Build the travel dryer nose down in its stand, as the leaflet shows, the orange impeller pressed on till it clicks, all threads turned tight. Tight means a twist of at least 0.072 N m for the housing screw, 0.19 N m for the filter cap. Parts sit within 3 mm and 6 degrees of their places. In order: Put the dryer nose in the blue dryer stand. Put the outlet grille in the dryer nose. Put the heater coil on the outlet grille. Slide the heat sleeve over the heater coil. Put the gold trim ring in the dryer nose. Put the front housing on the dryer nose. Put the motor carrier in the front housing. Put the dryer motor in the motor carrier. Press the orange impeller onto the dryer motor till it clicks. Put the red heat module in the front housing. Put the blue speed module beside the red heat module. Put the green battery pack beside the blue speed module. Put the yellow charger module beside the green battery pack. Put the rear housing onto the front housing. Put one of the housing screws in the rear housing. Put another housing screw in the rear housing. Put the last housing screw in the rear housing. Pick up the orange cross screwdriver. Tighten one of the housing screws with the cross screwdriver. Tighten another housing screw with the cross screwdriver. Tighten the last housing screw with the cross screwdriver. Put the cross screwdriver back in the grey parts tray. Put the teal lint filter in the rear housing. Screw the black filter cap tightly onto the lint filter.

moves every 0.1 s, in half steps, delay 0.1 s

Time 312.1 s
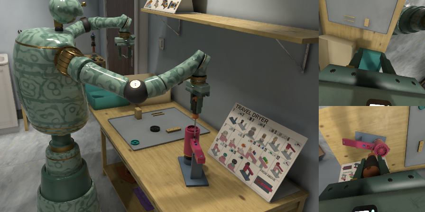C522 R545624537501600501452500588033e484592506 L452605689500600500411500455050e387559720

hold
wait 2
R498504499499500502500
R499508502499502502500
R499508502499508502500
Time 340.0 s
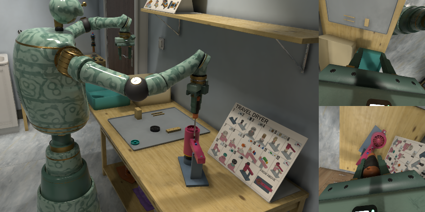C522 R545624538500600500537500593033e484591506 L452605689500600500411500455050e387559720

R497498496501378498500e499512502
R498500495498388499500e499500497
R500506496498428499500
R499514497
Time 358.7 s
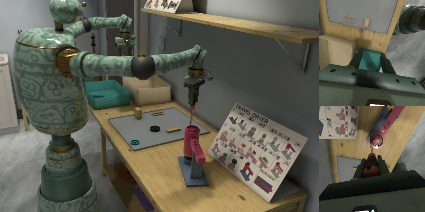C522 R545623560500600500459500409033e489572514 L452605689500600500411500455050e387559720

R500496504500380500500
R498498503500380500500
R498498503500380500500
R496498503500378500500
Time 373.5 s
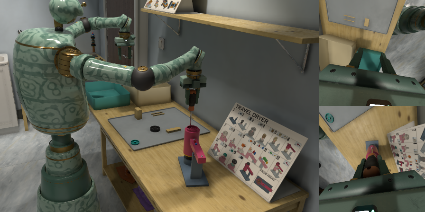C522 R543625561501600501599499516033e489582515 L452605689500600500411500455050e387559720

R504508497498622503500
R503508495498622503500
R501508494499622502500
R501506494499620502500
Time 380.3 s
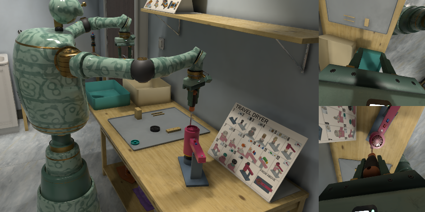C522 R544625559500600500429500430033e489573513 L452605689500600500411500455050e387559720

hold
hold
R499500497502504501500
R499492497502498501500
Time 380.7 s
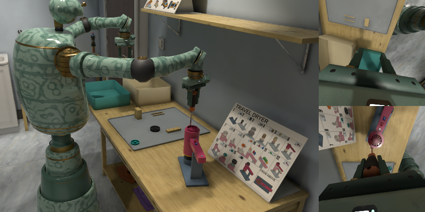C522 R544625559500600500425500434033e489573514 L452605689500600500411500455050e387559720

R500490500500458500500
R501492503500410500500
R500498504500384500500
R500500504500380500500
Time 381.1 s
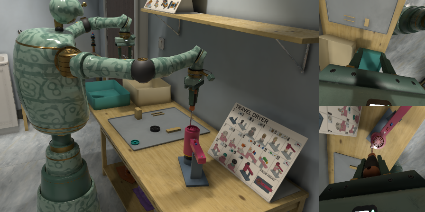C522 R545624560500600500458500409033e489573514 L452605689500600500411500455050e387559720

R498500503500380500500
R498498503500380500500
R496498503498378499500
R496500503498380499500
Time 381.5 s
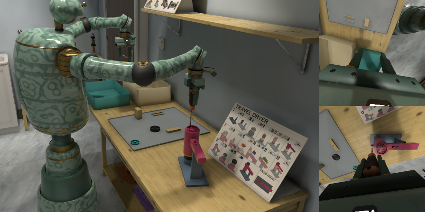C522 R544624561500600500552500415033e489578515 L452605689500600500411500455050e387559720

R496500503500380500500
R495498502500380500500
R495498502500380500500
R494498499500380500500
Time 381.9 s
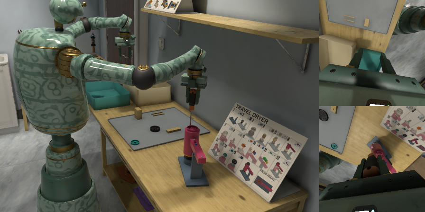C522 R544624561500600500597500474033e489581515 L452605689500600500411500455050e387559720

R496500500500378500500
R495500497500378500500
R495500497500380500500
R495498497501380498500
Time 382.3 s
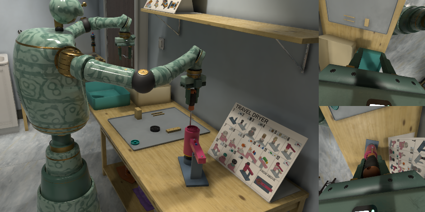C522 R543624561500600500582500558033e489585516 L452605689500600500411500455050e387559720

R497498496501378498500
R497498496500378500500
R497500496498380499500
R499500497498380499500
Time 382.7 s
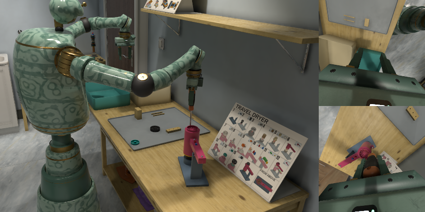C522 R542624560500600500498500600033e489590517 L452605689500600500411500455050e387559720

R500498496500380500500
R500500496500388500500e498504499
R499508497500428500500
R499512497
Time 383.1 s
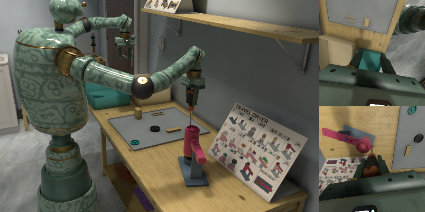C522 R543624559500600500434500575033e489592517 L452605689500600500411500455050e387559720

R498510499500502500500e498500495
R498508499500522500500
R499508502499560502500
R499508502499596502500
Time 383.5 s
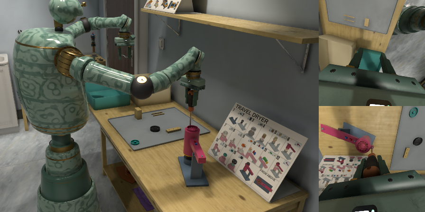C522 R542625559501600501438500578033e488592516 L452605689500600500411500455050e387559720

R499508502500616500500
R499508502500620500500
R501508503499622502500
R502508501499622502500
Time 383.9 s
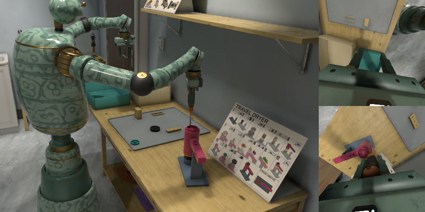C522 R542625561500600501523499597033e489586515 L452605689500600500411500455050e387559720

R502508501499622502500
R503508499499622502500
R503508499499622502500e503492504
R504508497499622502500
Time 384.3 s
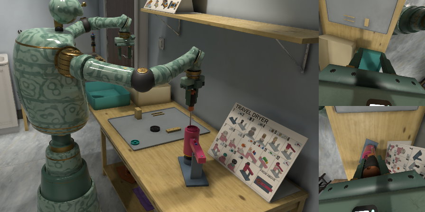C522 R543625561501600501583499555032e489583514 L452605689500600500411500455050e387559720

R504508497499622502500
R504508497499622502500
R502508497498622503500
R503508495498622503500
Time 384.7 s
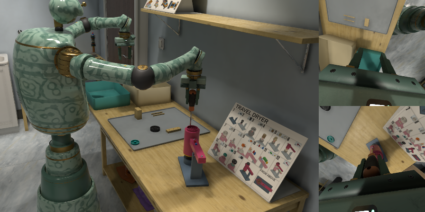C522 R544625561501600501596499472032e489581514 L452605689500600500411500455050e387559720

R503506495499622502500
R501506494499620502500
R499506493501622503500
R500506491501622503500
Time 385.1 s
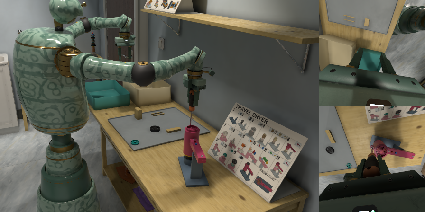C522 R545625561501600500532500405032e489576514 L452605689500600500411500455050e387559720

R499506493501622503500
R498506495499622502500
R497506494499620502500
R496506495501614503500
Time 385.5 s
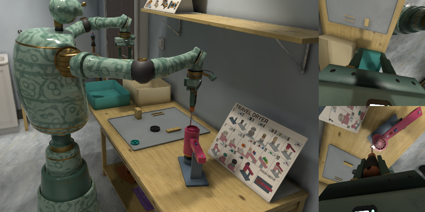C522 R545625560501600500450500413032e489573514 L452605689500600500411500455050e387559720

R497506496501574503500
R499506497499532502500
hold
R498506499500502500500
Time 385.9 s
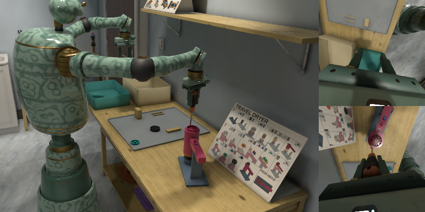C522 R544625559500600500425500434033e489572513 L452605689500600500411500455050e387559720

hold
hold
R498498499499504502500
R498492499499496502500
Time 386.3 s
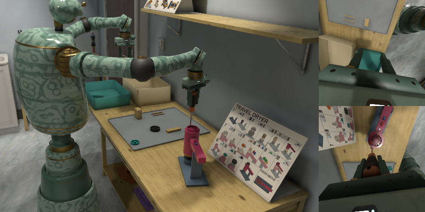C522 R544625559500600500424500435033e489572513 L452605689500600500411500455050e387559720

R500490500500456500500
R501492503502410501500
R501498503500386500500
R500500504500380500500
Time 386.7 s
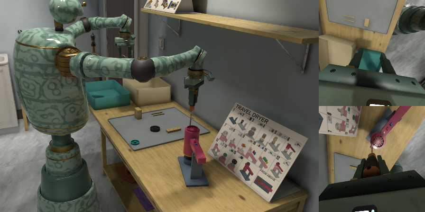C522 R545624560500600500468500405033e489574514 L452605689500600500411500455050e387559720

R500500504500378500500
R498498503500380500500
R496498503500380500500
R496498503498380499500
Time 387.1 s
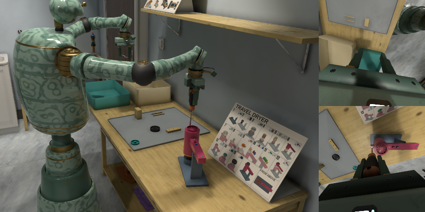C522 R544624560500600500552501414033e489577515 L452605689500600500411500455050e387559720

R496500503498378499500
R494500503500378500500
R495498502500378500500
R496498500500380500500
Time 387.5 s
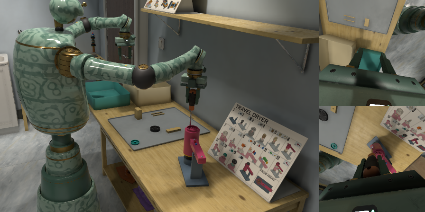C522 R544624561500600500597500474033e489580515 L452605689500600500411500455050e387559720

R494500499500380500500
R494500499500380500500
R495498497500378500500
R496498495500378500500
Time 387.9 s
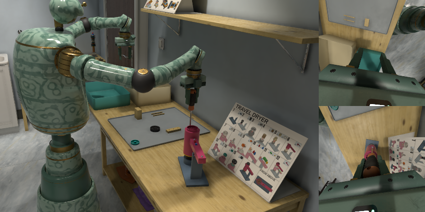C522 R543624561500600500575500566033e489585516 L452605689500600500411500455050e387559720

R497498496500380500500
R497498496501380498500
R497500496501380498500
R498500495500378500500
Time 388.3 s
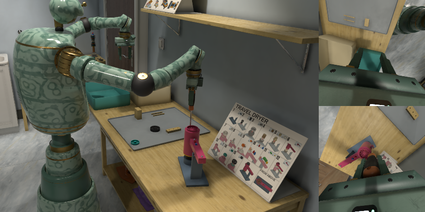C522 R542624560500600500509500600033e489588516 L452605689500600500411500455050e387559720

R500498496500380500500
R502498497500388500500e498510503
R501500498498428499500
R498498499498472499500
